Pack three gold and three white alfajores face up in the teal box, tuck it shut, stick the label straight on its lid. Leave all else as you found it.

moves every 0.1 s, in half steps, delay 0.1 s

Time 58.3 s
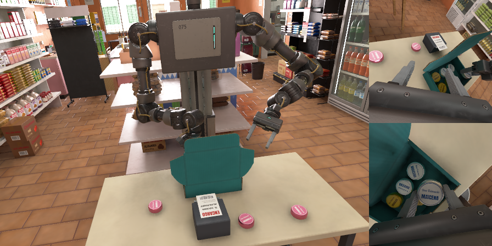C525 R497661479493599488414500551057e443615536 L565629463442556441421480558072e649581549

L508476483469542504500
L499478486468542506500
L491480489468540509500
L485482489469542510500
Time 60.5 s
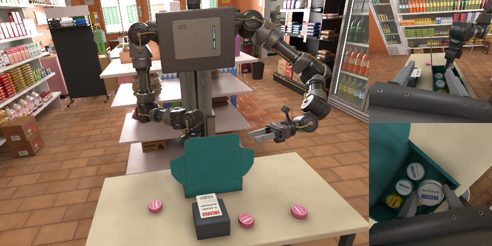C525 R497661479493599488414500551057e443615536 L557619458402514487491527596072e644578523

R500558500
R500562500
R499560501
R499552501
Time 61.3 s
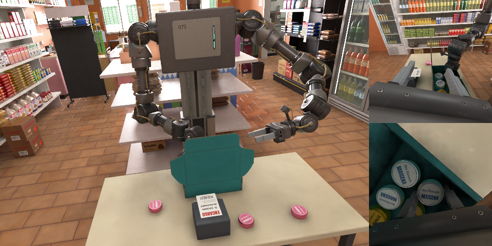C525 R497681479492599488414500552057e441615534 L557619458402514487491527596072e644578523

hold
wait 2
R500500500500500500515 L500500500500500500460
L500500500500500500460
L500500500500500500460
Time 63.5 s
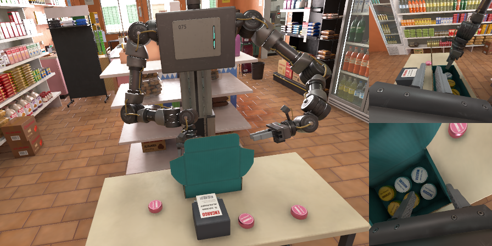C525 R492659476495594467400498509072e425611527 L557619458402514487491527596024e644578523

R471476485484448499500
R469476483484448499500e429470492
R468476482483448498500
R468474476484450497500
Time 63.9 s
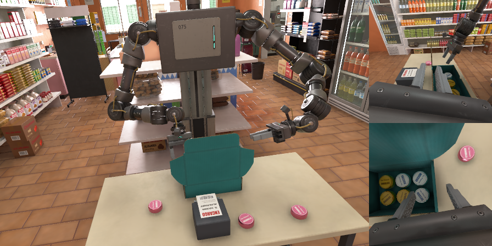C525 R486654473511590457404497471072e409606526 L557619458402514487491527596024e644578523

R465474474486450495500
R462470468485448492500
R458466463487448491500
R461466460490448491500 L487496499500502500500
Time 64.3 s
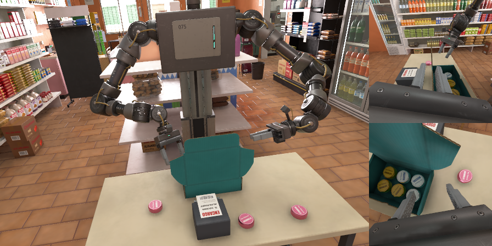C525 R478648467531583454422495437072e391594521 L557619458402514487491527596024e644578523

R465466458492446490500 L463492493
R474468457498446493500 L444494490
R481468459501448496500 L439500490
R491470462504448498500 L443506492
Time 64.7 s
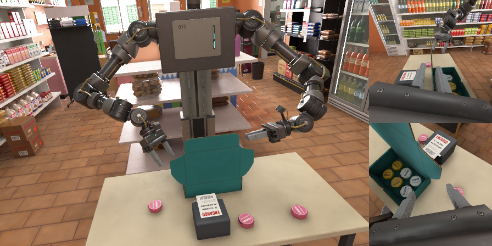C525 R471640458552579466452494412072e380580513 L550617457402514488492527596024e641580521

R500472467506446500500 L452506494
R505472467507446501500 L469504496
R507476468509446502500 L487502499
R517492475507456504500
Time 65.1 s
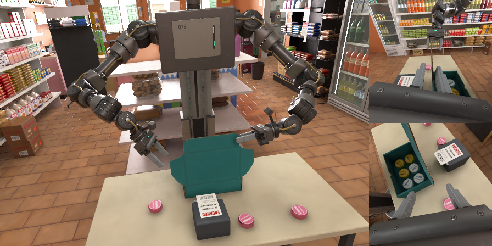C525 R469634451561579492490497401072e383572498 L540618455402514488492527596024e635584518

R532522488506470503500
R541544499501484501500
R538550505500494500500
R527538506
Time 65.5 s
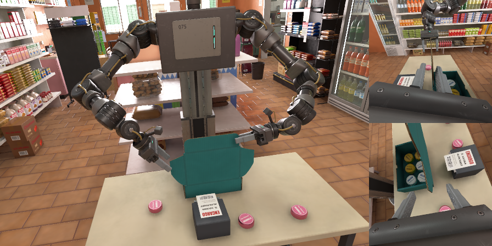C525 R475638447560580510515501401072e395572486 L540619455402514488492527596024e635584518

hold
R501504501
hold
hold
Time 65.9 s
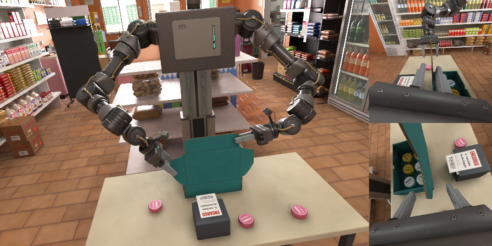C525 R479643448560580510515501401072e398574485 L540619455402514488492527596024e635584518

R500500500500500500460
R500500500500500500460
R500500500500500500460
R500498500500500500460
R500498500500500500460
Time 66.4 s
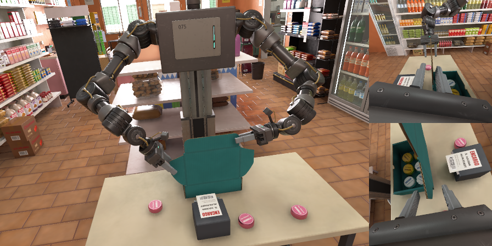C525 R479643448560580510515501401046e398574485 L540619455402514488492527596024e635584518

R500500500500500500462
hold
hold
hold
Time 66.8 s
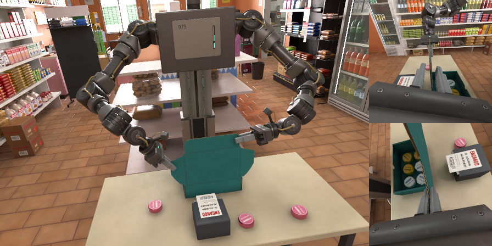C525 R479643448560580510515502401002e398574485 L540619455402514488492527596024e635584518

hold
L500500500490502499500
L500500500471504496500
L500500500450506493500
L500500500434508492500
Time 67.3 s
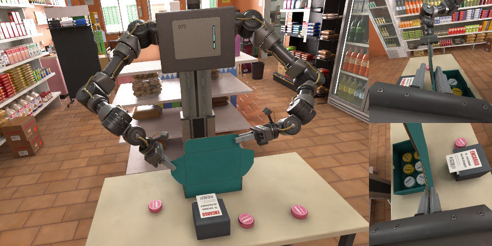C525 R479643448560580511515502401002e398574485 L540619455402514488494536593024e636583518

L500500506424510491500
L499500513422512488500
L497504521422512488500
L497508521422512491500
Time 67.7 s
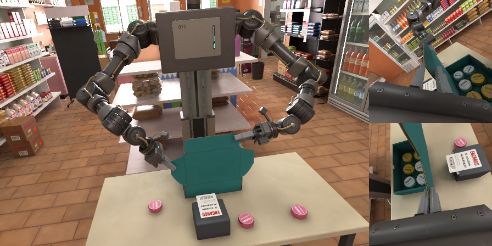C525 R479643448560580510515502401002e398574485 L540619457402514488504578562025e638581518

L497512521422512491500
R500500500 L497514521422512488500
L497518519422512488500
L498520514420512490500
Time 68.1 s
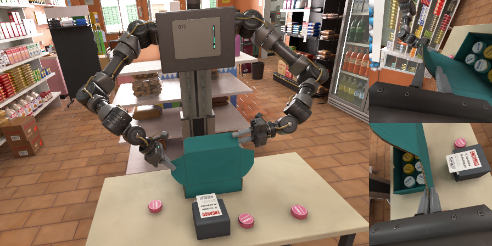C525 R479643448560580510516501401002e398575485 L539621461402514487513599508025e640580519

L499522513420512490500
L499522510422512488500
L500524506422512488500e498490482
L500524503422514488500e495492479
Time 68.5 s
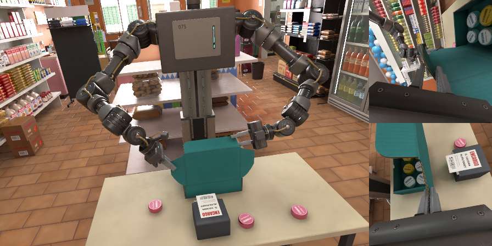C525 R479643448560580510516501401002e398575486 L539625464402513487518586452025e640579519

L500522500430512488500e493496483
L499518499446508491500
L499510499466506493500
L500504500484504497500
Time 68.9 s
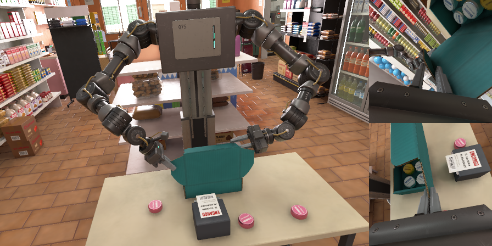C525 R479643448560580510515501401002e398574485 L539630464402513487518550415025e639579516

hold
hold
R500500500501500501500 L499496501521498500505
L499490501545494503500
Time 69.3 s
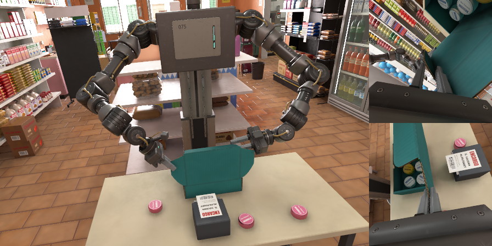C525 R479643448560580510515501401002e398574485 L539630464402513488517544412025e638579515

L499482501566490508500
L499478501580488510500
L501476499587488511500
L501476496590488511500
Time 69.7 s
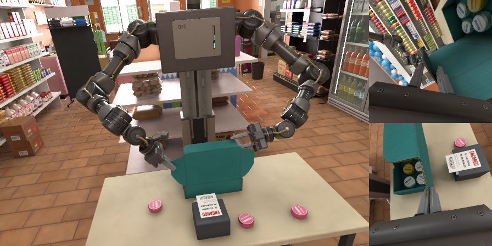C525 R479643448560580510515501401002e398574485 L539627464402514488518579442030e639579517

L504480493590486511500
L508486494588486512500
L517492496586488513500
L530496500578490512500
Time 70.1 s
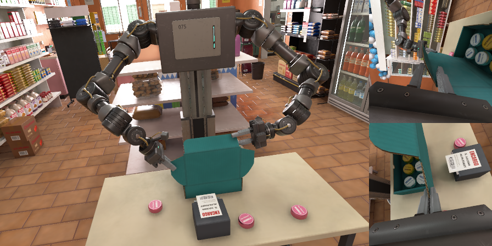C525 R479643448560580510515501401002e398574485 L540623463402514488513599505030e640580520

L552502502557492508500
L574512499533494505500
L594528491533492508500
L603542485540488512500
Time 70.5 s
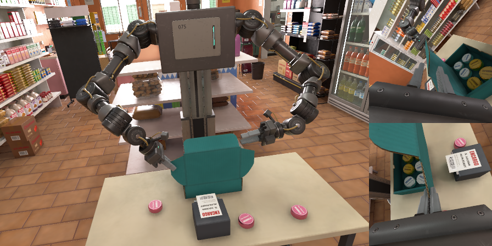C525 R479643448560580510515501401002e398574485 L550624463402514487506588547030e643578523

L604548480546486512500
L598548481546484509500
L580540480543478501500
L561532483541472491500
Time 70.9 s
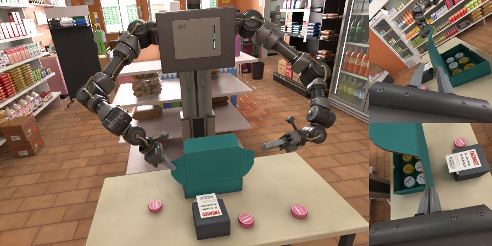C525 R479643448560580510515501401002e398574485 L572633459402511481493568573030e644578524

L538518488536468481500
L517508493531466474500
L503500494525466469500
L491494495524468465500
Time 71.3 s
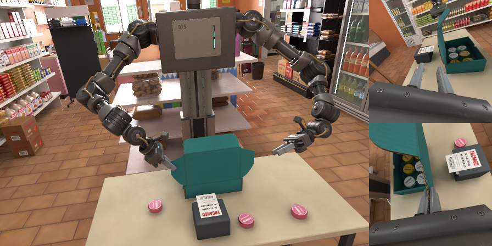C525 R479643448560580510515501401002e398574485 L581638456411529465482547586030e648577534

L483490498526472465500e522474512
L475488501531480466500
L465486503537492468500
L456484507543504474500
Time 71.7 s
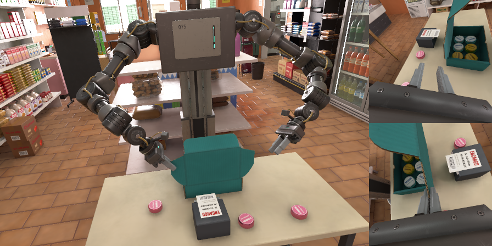C525 R479643448560580510515501401002e398575485 L578636456430558458475535590030e653573537

L451482507544514481500
L448488507545520486500
L446512506532516491500
L445538501518510495500
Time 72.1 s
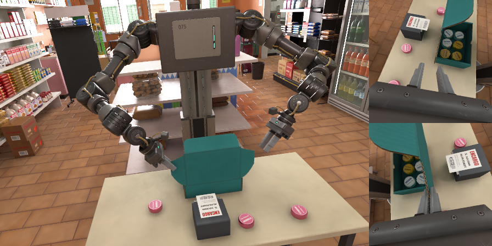C525 R479643448560580510515501401002e398574485 L568633457439577484486509599030e646571517

L452550500510506498500
L463544496
L480526498
hold
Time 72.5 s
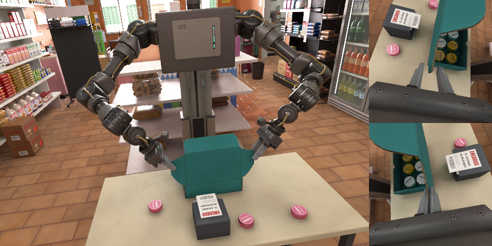C525 R479643448559580510515501401002e398574485 L558641457440580494491500600030e636576509

L501502501
hold
L500500500500500500470
L500498500501498501500
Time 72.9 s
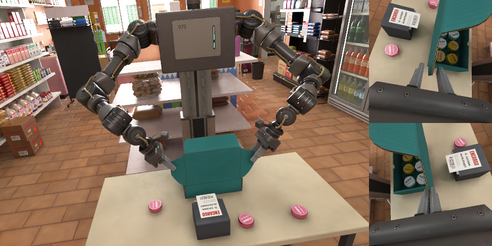C525 R479643448559580510515501401002e398574485 L557643457440580494491500600030e635577509

L500498500503496500500
L500500500503498500500
R500500503500502500500 L500500500500498500500
R500500506500516500500 L499500504500490500500
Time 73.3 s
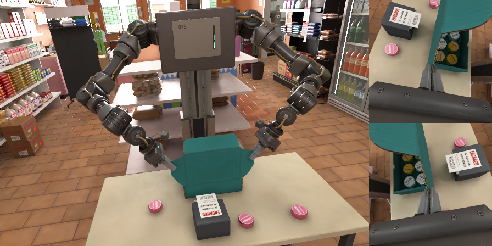C525 R479643448559580510515501401002e398574485 L557643457440580494489499599003e635577508

R499500510497532500500 L498500509499480499500
R499500516496540499500 L497500516497468500500
R501500520496542499500 L495500520496460499500
R502500518497542497500 L493500520496456502500
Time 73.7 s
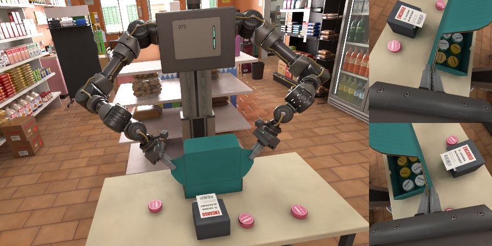C525 R479643450560580497496500400002e393578493 L557643458442580485475500597003e637579514

R502500518497542497500 L492502517496456502500
R505502518497544497500 L491502516496456502500
R505502518496544496500 L490502518496456502500
R508502518496542496500 L488502516496458502500
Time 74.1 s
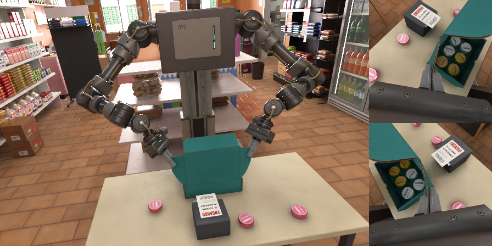C525 R479643454556579476465497406002e388583505 L555643462450579464445503584003e639584526

R509502517496540496500 L487502515494458503500
R511502515496542496500 L485502514494456503500
R512502516496542496500 L484502512494458503500
R511502515496538496500 L485500511496460504500e452548559
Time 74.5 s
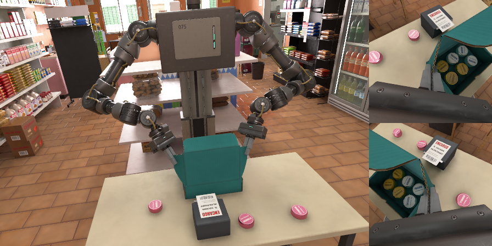C525 R481643457547577457437495423002e389590516 L553643466464577447421505561003e635593538

R512502514497536494500 L483500509496462504500
R513502512496534496500 L482502508493466505500e413558572
R513502512494530495500e558554582 L483504509492470503500e387562584
R513504512493528493500e574554588 L485504511490470505500e368556580
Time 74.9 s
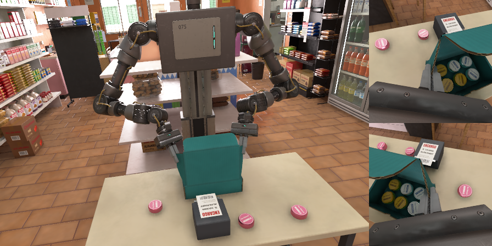C525 R483643460534575443417495444002e396600529 L550643468479575437407504536003e621604552

R512504514490530493500e586550578 L485504511489470503500e372540565
R512506514490532493500 L485504511489470503500
R515506511490530493500 L486506506488468505500
R513506509490530493500 L488506505488470505500
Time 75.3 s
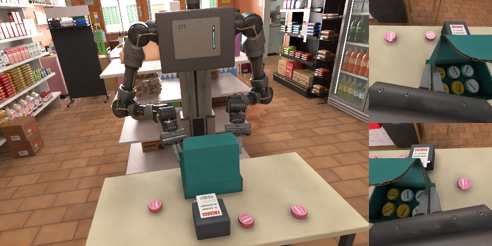C525 R485644463523570432406496465002e414610546 L547645471494570429401504513003e594613566

R512504508491528492500 L488504505489472503500
R509504508491524492500 L489502506489476503500
R507504507491520495500 L490502505489480503500
R505508510487516496500 L493508507486484504500
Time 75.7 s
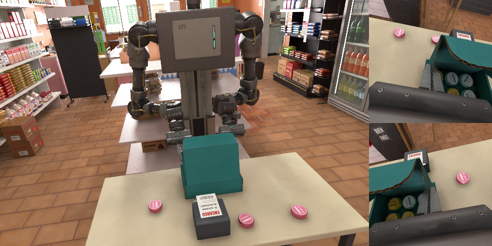C525 R487646465511564424401500485002e430614555 L545646472507564424400501491003e579615572

R502514515481510497500 L494514513480490501500
R498518520477504496500 L495518520476496497500
R498522523473500497500 L497522524473498497500
R497528524471500496500 L497526524471500496500
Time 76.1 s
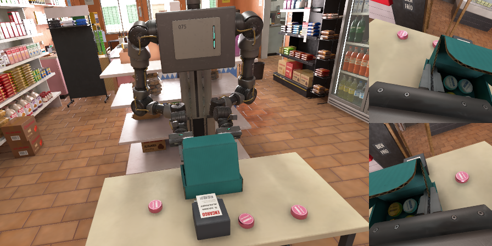C525 R488648468507553416400502493002e431614561 L544648475513553416401498484003e578614576

R497530521471500496500 L498528520473500497500
R498532517473500497500 L498530517473500497500
R498534514476502497500 L498532514476500497500
R498532511479502497500 L498532511479500497500
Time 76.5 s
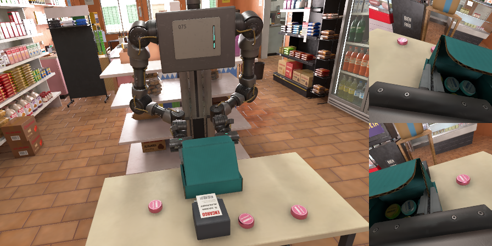C525 R487654473509531405400503492002e429613565 L543654479514531406401497485003e579613580

R498528509483500498500 L499528507483500498500
R499520504493500499500e514504494 L499520504492500500500
R500512503
hold
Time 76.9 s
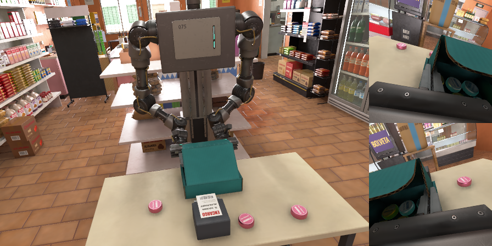C525 R487658475510515402400504491002e434614565 L543659481514515402401496485003e574613579

hold
L500504500504500501540
L500504500504500501540
L500504500504500501540
L500504500504500501540
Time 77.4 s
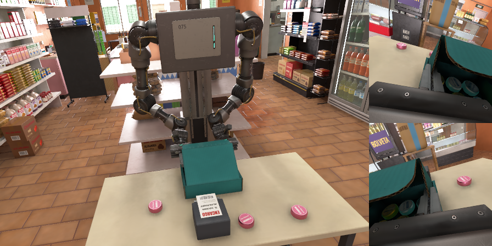C525 R487659475509516402400504491002e434614565 L543659481514515402401496485003e574613579

L500500497503500500540
L499500499503500500540
L500500500501500501540e505502494
L500500500500500500540
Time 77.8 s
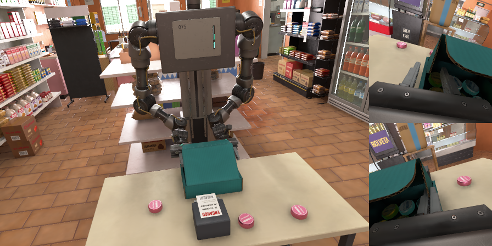C525 R487659475509516402400504491002e434614565 L543659481514517402401496485055e574613579

L501498499500500500539
hold
hold
hold
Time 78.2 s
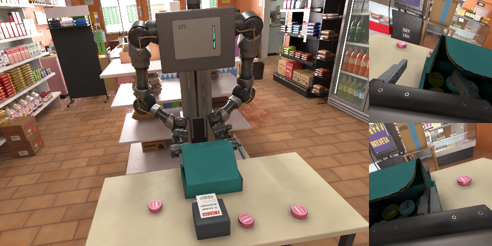C525 R487659475509516402400504491002e434614565 L543659481514517402401496485108e575613578

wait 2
L498500509503500500500
L493498537514506502500
L497496560520514507500
L530494554518526519500
